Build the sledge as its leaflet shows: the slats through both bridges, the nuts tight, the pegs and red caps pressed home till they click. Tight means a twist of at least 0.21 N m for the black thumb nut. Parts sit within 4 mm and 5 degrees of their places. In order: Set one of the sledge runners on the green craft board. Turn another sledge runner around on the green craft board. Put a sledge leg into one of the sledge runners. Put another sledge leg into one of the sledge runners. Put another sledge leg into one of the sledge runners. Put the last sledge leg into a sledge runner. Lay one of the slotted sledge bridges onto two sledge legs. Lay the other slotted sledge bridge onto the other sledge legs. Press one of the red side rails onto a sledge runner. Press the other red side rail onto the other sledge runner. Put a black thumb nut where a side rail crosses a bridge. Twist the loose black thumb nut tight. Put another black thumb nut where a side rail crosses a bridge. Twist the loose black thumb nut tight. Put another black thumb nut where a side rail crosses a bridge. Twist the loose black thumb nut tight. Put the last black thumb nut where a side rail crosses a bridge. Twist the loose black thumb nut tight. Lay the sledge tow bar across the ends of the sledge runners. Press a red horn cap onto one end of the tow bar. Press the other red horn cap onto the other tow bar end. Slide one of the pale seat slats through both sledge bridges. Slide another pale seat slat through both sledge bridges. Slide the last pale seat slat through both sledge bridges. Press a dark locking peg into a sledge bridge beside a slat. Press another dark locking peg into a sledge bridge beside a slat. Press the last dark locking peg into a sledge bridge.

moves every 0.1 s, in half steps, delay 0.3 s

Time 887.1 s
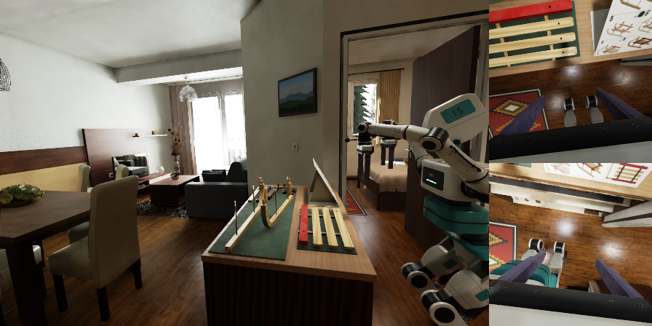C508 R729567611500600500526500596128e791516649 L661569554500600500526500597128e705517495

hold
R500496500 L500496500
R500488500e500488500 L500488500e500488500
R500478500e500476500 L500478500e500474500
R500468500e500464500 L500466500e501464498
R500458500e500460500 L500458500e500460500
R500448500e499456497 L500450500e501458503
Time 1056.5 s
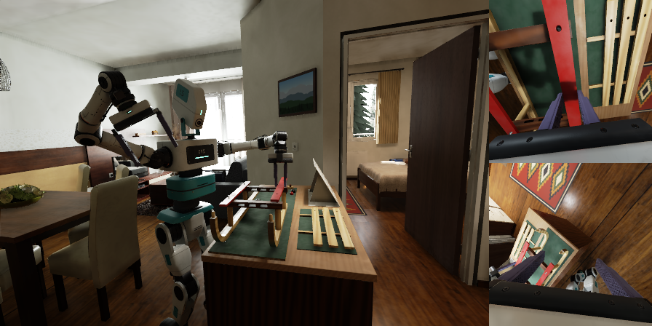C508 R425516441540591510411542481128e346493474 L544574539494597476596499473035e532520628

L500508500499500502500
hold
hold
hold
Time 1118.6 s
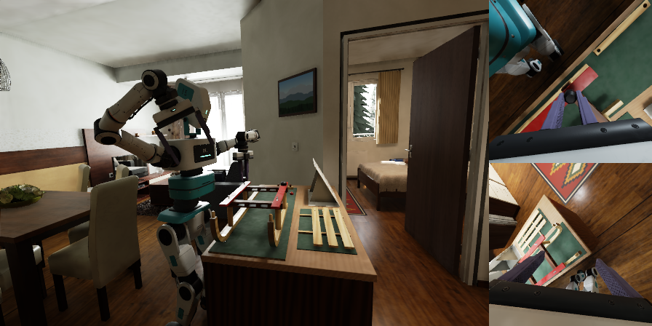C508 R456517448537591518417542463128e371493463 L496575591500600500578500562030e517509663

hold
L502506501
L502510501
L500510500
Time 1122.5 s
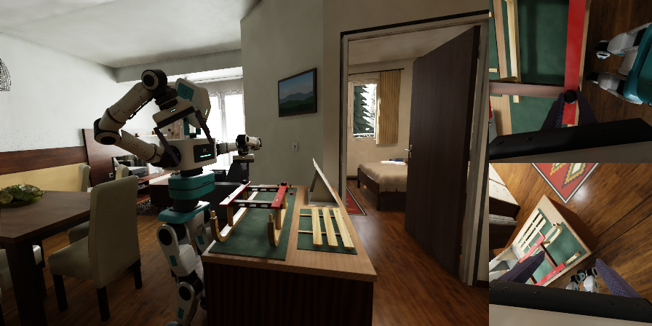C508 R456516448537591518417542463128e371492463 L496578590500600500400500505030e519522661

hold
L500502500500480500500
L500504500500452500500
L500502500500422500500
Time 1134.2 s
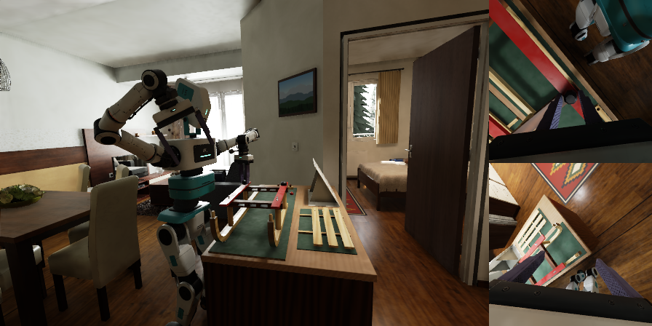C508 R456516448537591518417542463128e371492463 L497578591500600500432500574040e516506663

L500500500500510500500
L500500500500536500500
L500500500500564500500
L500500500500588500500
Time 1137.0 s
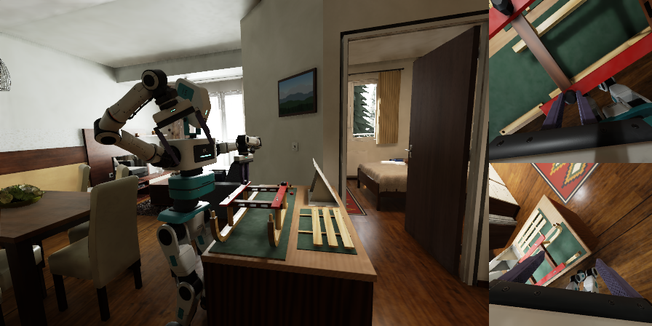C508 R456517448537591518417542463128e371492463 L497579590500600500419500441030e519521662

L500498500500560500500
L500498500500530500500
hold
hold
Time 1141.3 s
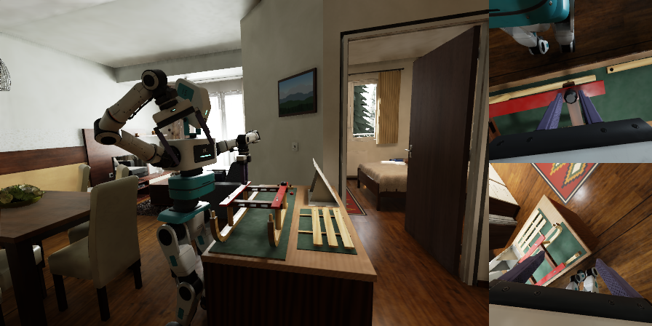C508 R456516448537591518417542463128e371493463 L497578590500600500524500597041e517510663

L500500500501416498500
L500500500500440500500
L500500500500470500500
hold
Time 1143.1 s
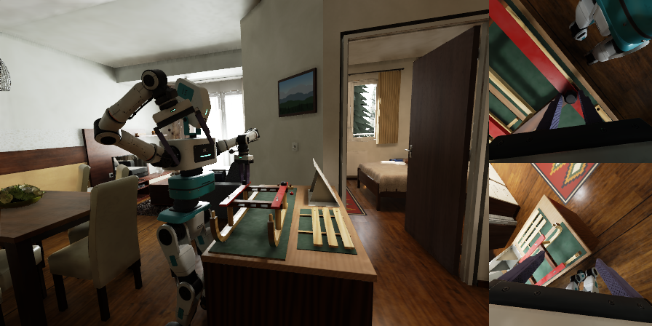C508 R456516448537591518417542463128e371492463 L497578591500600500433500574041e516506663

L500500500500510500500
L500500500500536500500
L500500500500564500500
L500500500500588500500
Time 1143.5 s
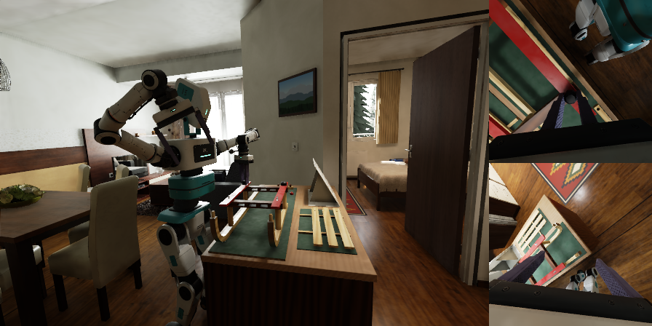C508 R456516448537591518417542463128e371492463 L497578591500600500433500574030e516506663

L500500500500602500500e503508499
L500500500500608500500
L500500500500608500500
L500500500499608502500
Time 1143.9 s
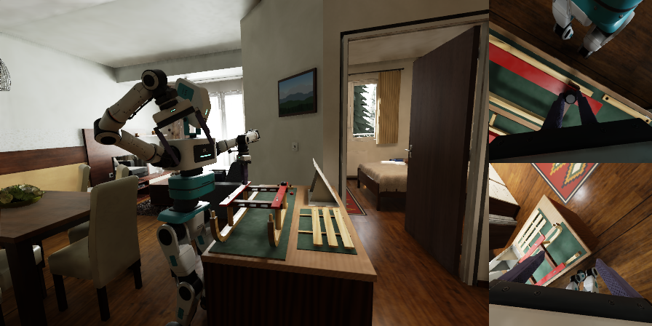C508 R456516448537591518417542463128e371492463 L497578591500600500472500596030e516508663

L500500500499610502500e501508498
L500500500500610500500
L501498498500608500500
L501498498499608502500
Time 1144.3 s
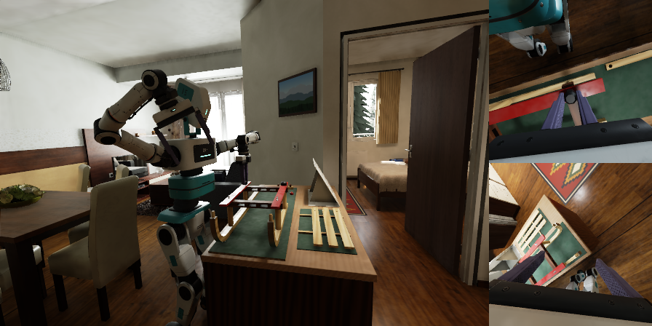C508 R456517448537591518417542463128e371492463 L497579591500600500551500586030e517511663

L501498498499608502500
L498498499500608500500e503508499
L498498499500610500500
L500498500500610500500
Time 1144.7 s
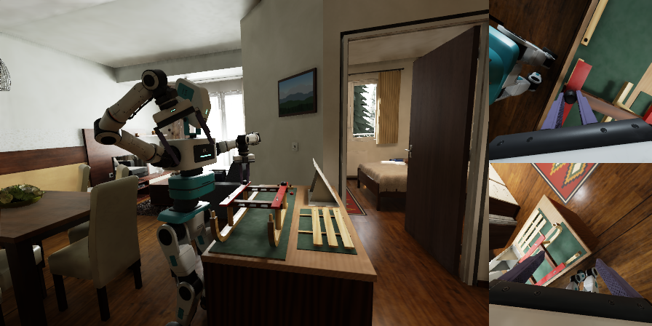C508 R456516448537591518417542463128e371492463 L497579591500600500598500520030e518513663

L500498500499608502500e500506500
L498498499500608500500
L498498499500610500500
L500498500500610500500
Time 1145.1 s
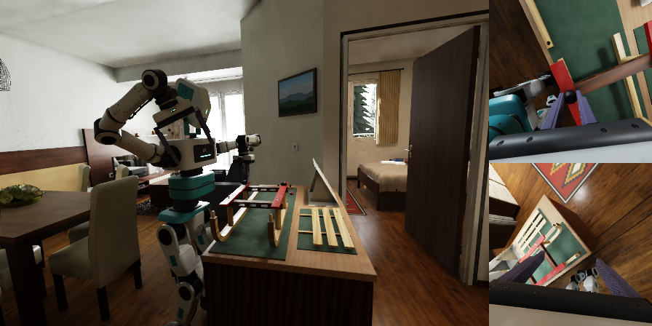C508 R456516448537591518417542463128e371492463 L497579591500600500581500441030e518516663

L500498500500608500500e501506498
L500498500500608500500
L500498500500608500500
L500498500500610500500
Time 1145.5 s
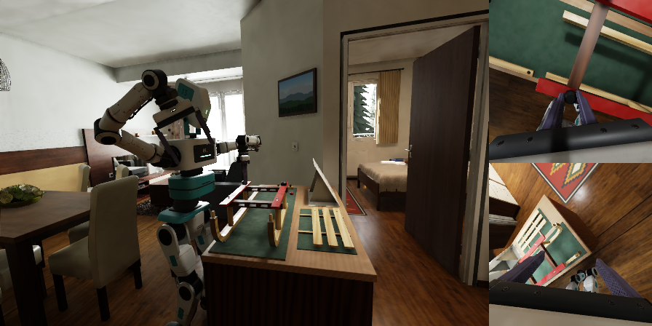C508 R456517448537591518417542463128e371493463 L497579591500600500510500401030e519518662

L500498500500610500500e501504498
L500498500500608500500
L500498500500602500500
L500498500500584500500
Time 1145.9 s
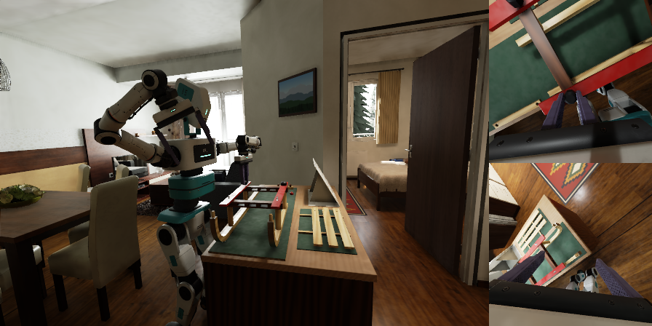C508 R456517448537591518417542463128e371492463 L497579591500600500433500425030e519521662

L500498500500560500500
L500498500500530500500
hold
hold
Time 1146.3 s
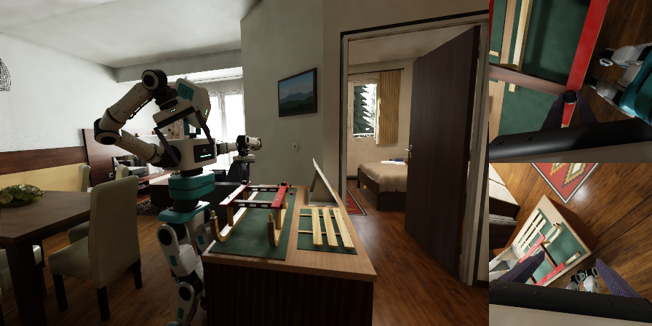C508 R456517448537591518417542463128e371492463 L497579590500600500400500490030e519522661

hold
hold
L500496500
hold
hold
L500496500500500500511
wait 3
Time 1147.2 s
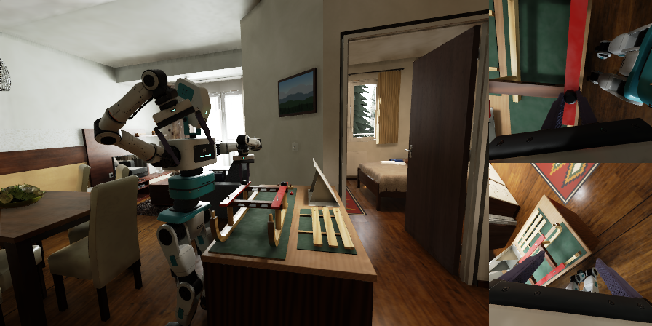C508 R456517448537591518417542463128e371492463 L497579590500600500400500504030e519523661

hold
hold
L500500500500490500500
L500500500500464500500
L500500500500436500500e498488499
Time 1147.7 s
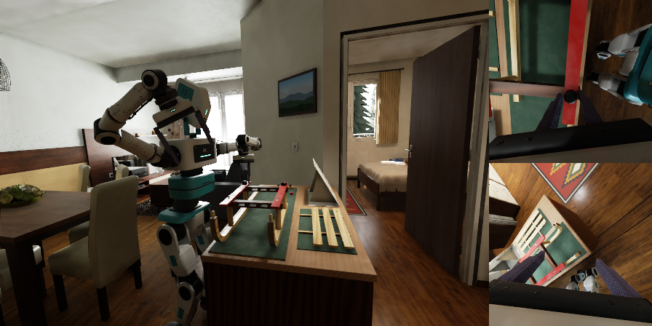C508 R456516448537591518417542463128e371492463 L497578590500600500400500504041e519523661

L500500500500412500500
L499500502500398500500
L499500502500392500500
L500500500500392500500e498488499
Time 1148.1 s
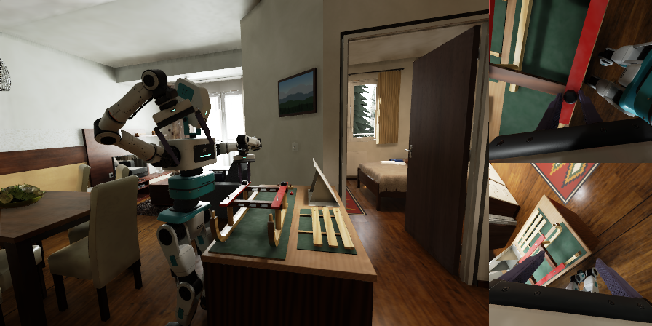C508 R456516448537591518417542463128e371492463 L497578590500600500405500469041e519521661

L498500499499392502500
L498500499499392502500
L500500500500390500500e497486501
L500500500500390500500
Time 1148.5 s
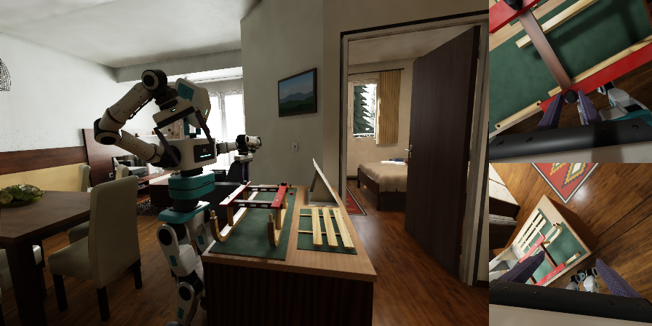C508 R456517448537591518417542463128e371493463 L497578591500600500449500414041e519520662

L500500500500392500500
L500500500500392500500e497486501
L500500500500392500500
L500500500500392500500
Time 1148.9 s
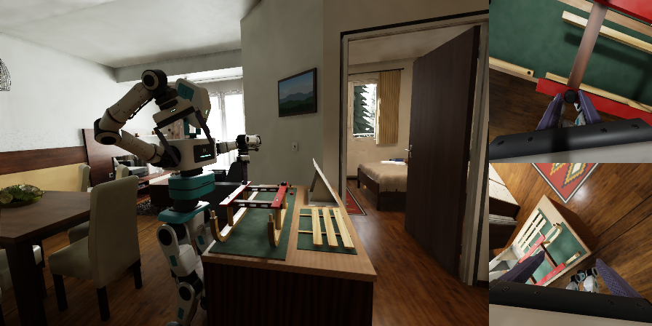C508 R456517448537591518417542463128e371493463 L497578591500600500530500404041e518517662

L500500500500392500500
L500500500500392500500e497488501
L500500500500392500500
L500500500500390500500
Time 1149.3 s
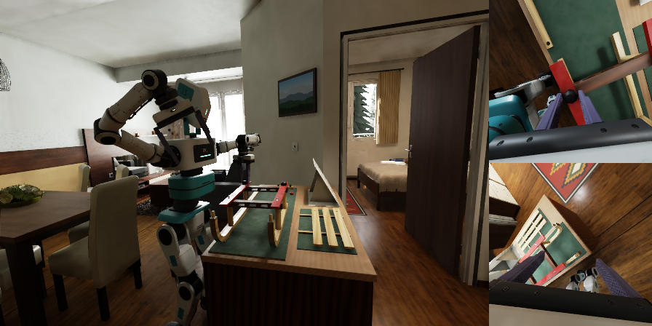C508 R456517448537591518417542463128e371492463 L497578591500600500590500457041e518515663

L501500498500390500500e496484499
L501498498500392500500
L500498500500392500500
L499500502500392500500
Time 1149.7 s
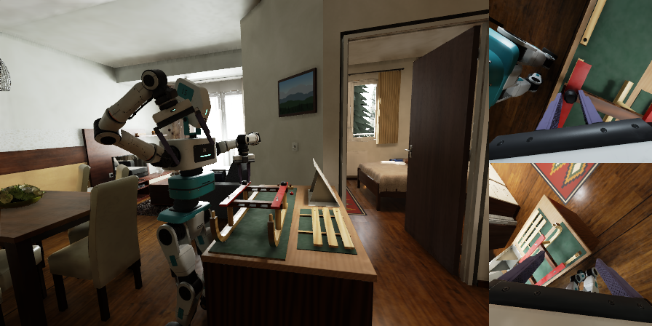C508 R456517448537591518417542463128e371492463 L497578591500600500592500538041e518513663

L499502502500392500500e496486501
L500500500502392501500
L500500500502392501500
L501500498500398500500e495484496
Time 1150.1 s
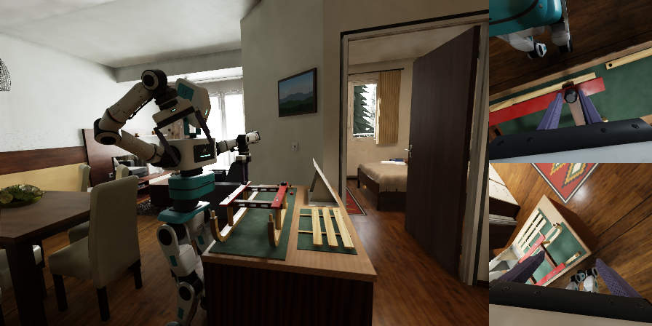C508 R456516448537591518417542463128e371493463 L497578591500600500534500594041e517510663

L500500500500414500500
L500498500500440500500
L500500500500470500500
hold
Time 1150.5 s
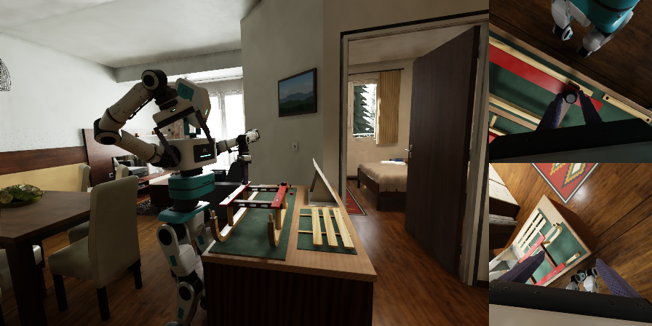C508 R456517448537591518417542463128e371492463 L497578590500600500448500586041e516506663

hold
hold
hold
hold
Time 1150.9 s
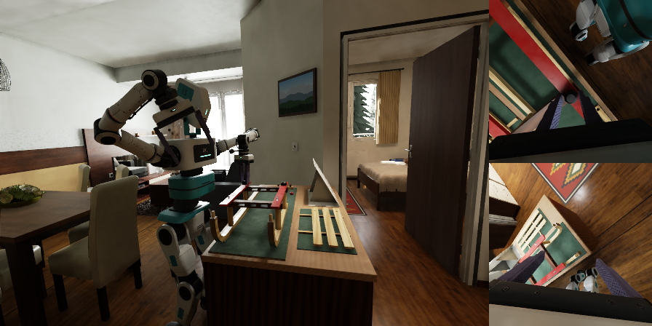C508 R456517448537591518417542463128e371492463 L497578590500600500432500573041e516506663

L500502500
hold
hold
hold
L500500500500500500460
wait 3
L500500500
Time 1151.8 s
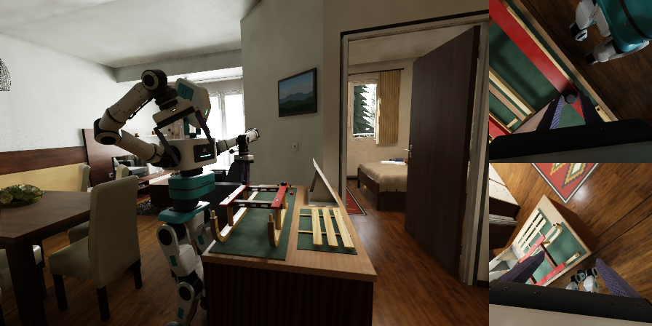C508 R456516448537591518417542463128e371492463 L497578590500600500432500574041e516506663

hold
L500500500500510500500
L500500500500534500500
L500500500500562500500
L500500500500586500500
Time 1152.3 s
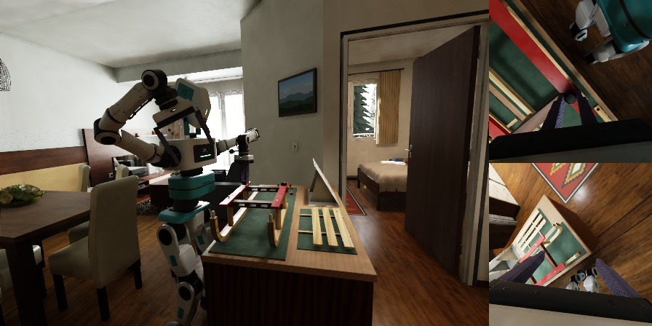C508 R456517448537591518417542463128e371492463 L497578591500600500432500573030e516506663

L500500500500600500500e503508499
L500500500500604500500
L500500500500606500500
L500500500500606500500
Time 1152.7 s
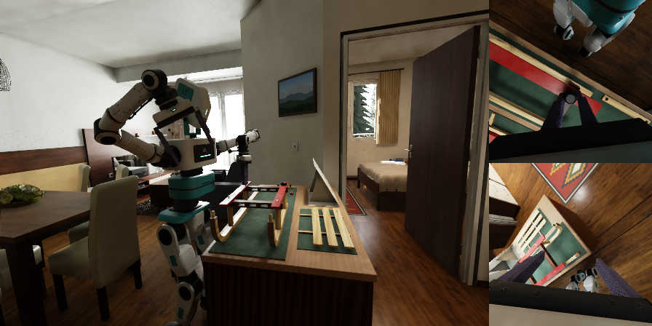C508 R456516448537591518417542463128e371492463 L497578591500600500470500595030e516508663

L500500500500604500500e503508499
L501500498500604500500
L501498498499606502500
L501498498499606502500
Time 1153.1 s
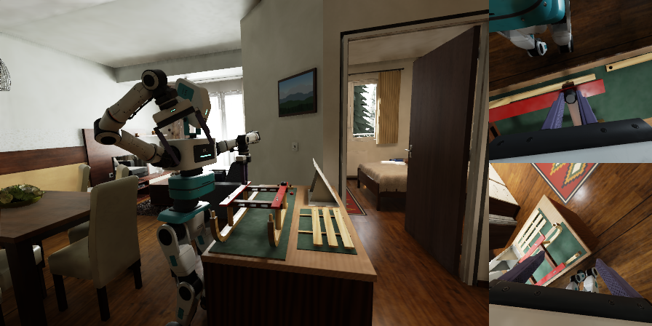C508 R456516448537591518417542463128e371492463 L497579591500600500556500583030e517511663

L498498499500606500500e502506501
L498498499498606499500
L499498497499606502500
L501498498499606502500
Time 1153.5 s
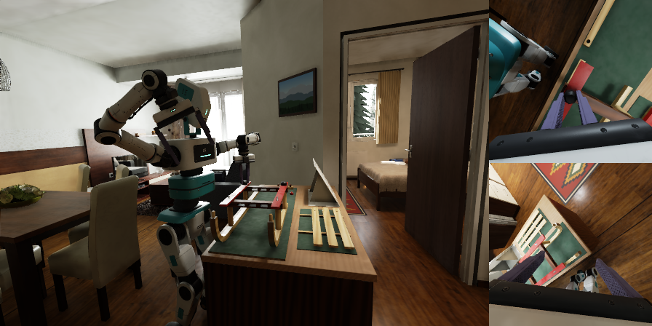C508 R456517448537591518417542463128e371492463 L497579591500600501599500517030e518513662

L498498499499606502500e501506498
L498498499500604500500
L498498499499604502500
L498498499499606502500
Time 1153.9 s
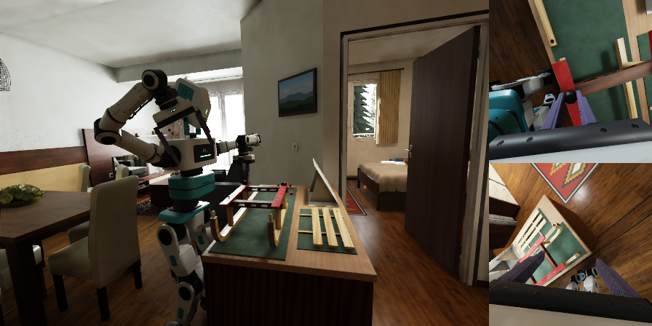C508 R456516448537591518417542463128e371492463 L497579591500600500580500440030e518516662

L498498499499606502500e501508498
L498498499500606500500
L498498499500606500500
L498498499502606501500e503508497
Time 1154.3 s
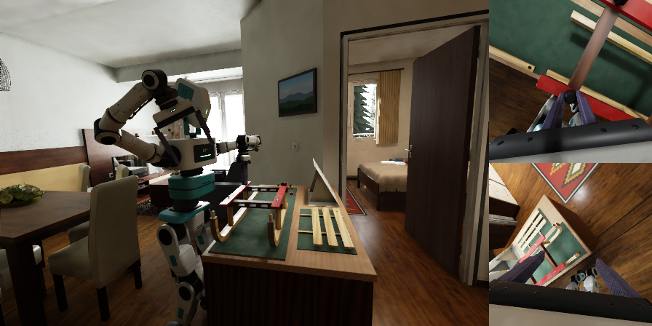C508 R456517448537591518417542463128e371492463 L497579591500600500522500402030e519518662

L500498500502598501500
L500498500502582501500
L500498500502566501500
L500498500502554501500
